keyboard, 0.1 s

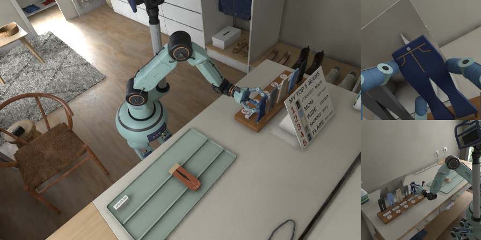R 268 873 831, 73 0 -69, -33 88 -35, 63, tips 0 -38 147, 38 22 146, -32 19 146. Base. Camera 1001, -11 74 66, 99 15 0

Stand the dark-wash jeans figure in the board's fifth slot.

> x2 thumb 0 -2 0 index 4 3 0
